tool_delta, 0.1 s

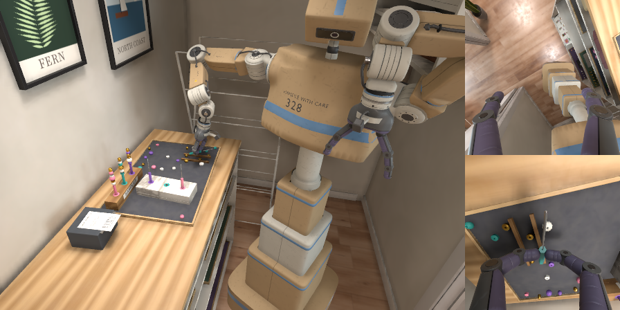R -135 737 1149, -19 98 6, -38 -1 -92, 6, tips 0 -12 130, 0 11 130. L 314 380 577, 0 100 0, -77 0 64, 126, tips 0 75 146, 0 -74 147. Base. Camera 806, 2 54 84, 100 -4 0

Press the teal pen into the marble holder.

R511552485503520516494t500501499i500496499 L500500500500500500500 B500500500
